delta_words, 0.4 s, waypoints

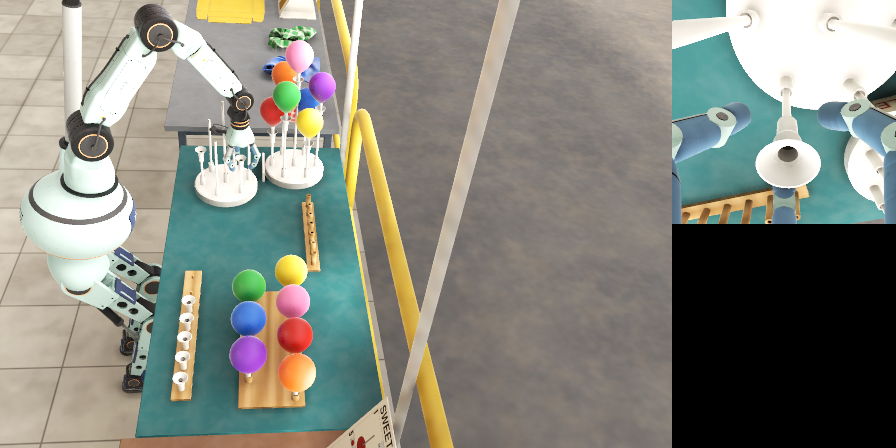R -216 1280 1782, 0 100 0, 66 0 75, 53, tips 0 -34 146, 30 17 146, -30 17 146. Base. Camera 1435, 5 65 76, 100 -8 0

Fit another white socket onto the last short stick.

R up 27 open 1t500500500i499500500m501499500
